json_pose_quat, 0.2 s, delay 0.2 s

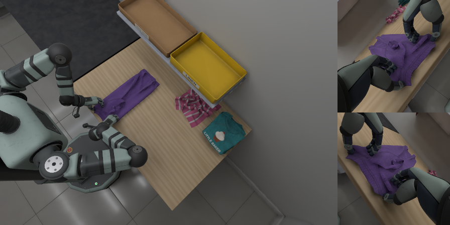R 329 -71 835, 2 16 -99, 97 24 6, 35, tips 12 15 104, 17 63 105, 3 63 105, -11 64 102. L 326 51 835, 2 -16 -99, -97 25 -6, 36, tips 12 -15 105, 17 -63 105, 3 -63 105, -11 -64 102. Base. Camera 317 -500 1963, 26 20 -95, 73 -68 6
{"right": {"position": [0.329, -0.071, 0.835], "rotation": [0.041, -0.613, -0.786, -0.071], "gripper": 0.035, "thumb": [0.012, 0.015, 0.104], "index": [0.017, 0.063, 0.105], "middle": [0.003, 0.063, 0.105], "ring": [-0.011, 0.064, 0.102]}, "left": {"position": [0.326, 0.051, 0.835], "rotation": [0.043, 0.610, -0.788, 0.068], "gripper": 0.036, "thumb": [0.012, -0.015, 0.105], "index": [0.017, -0.063, 0.105], "middle": [0.003, -0.063, 0.105], "ring": [-0.011, -0.064, 0.102]}, "base": [0.000, 0.000, 0.000]}

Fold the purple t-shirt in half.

{"right": {"position": [0.330, -0.071, 0.833], "rotation": [0.043, -0.612, -0.787, -0.069], "gripper": 0.015, "thumb": [0.014, 0.033, 0.100], "index": [0.017, 0.053, 0.104], "middle": [0.004, 0.058, 0.104], "ring": [-0.011, 0.058, 0.102]}, "left": {"position": [0.328, 0.051, 0.833], "rotation": [0.045, 0.610, -0.788, 0.067], "gripper": 0.017, "thumb": [0.014, -0.032, 0.101], "index": [0.017, -0.055, 0.104], "middle": [0.003, -0.059, 0.104], "ring": [-0.011, -0.059, 0.102]}}
